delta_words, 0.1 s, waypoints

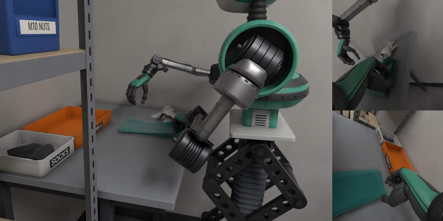R -116 348 1264, 0 100 0, -79 0 -61, 32, tips 15 23 124, 21 71 125, 4 70 125, -12 71 121, -27 73 109. L 103 451 1155, -14 92 37, 31 40 -86, 4, tips 16 -38 123, 21 -56 125, 4 -58 124, -13 -54 122, -28 -55 109. Base. Camera 470, 2 29 96, 100 -5 0

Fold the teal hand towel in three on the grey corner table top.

R right 0 tipaway 0 close 1t500500500i500500500m500500500r500500500 L left 2 down 2 away 2 tipnear 1 close 4t504468484i499518491m500510496r500503500l500502500 B500500500
